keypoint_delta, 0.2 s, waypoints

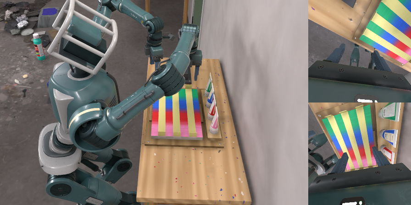R 142 772 1089, 0 100 -1, 100 0 -4, 70. L 10 805 1213, 1 100 0, 26 0 -97, 80. Base. Camera 957, 1 64 77, 100 -1 0

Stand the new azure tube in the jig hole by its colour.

done
